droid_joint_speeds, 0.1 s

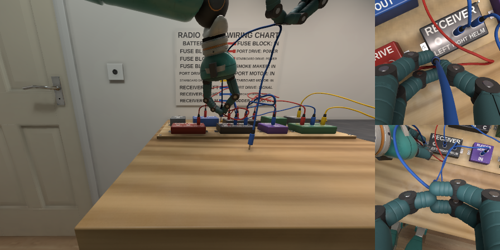R joints 132 84 -68 121 105 -87 145, 460 -176 254, 40 14 -91, 27 -96 -3, 0, tips 0 -10 129, 12 -1 130, -12 -2 129. L joints 126 33 -84 84 -91 68 -37, 563 -101 89, 30 -23 -93, -47 -88 7, 0, tips 0 8 144, 12 -12 147, -12 -2 143. Torso joints 395. Base. Head 0 13. Camera 190 0 123, 98 0 -22, 0 -100 0

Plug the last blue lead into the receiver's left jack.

[0.00, 0.00, 0.00, 0.00, 0.00, 0.00, 0.01, 1.00, 0.000, 0.000, 0.000, 0.000, 0.000, 0.000, 0.000, 0.000, 0.000, -0.03, -0.21, 0.00, -0.37, 0.02, -0.01, -0.17, 1.00, 0.000, 0.000, 0.000, 0.000, 0.000, 0.000, 0.000, 0.000, 0.000, 0.000, 0.000, 0.000, 0.00, 0.00, 0.00]
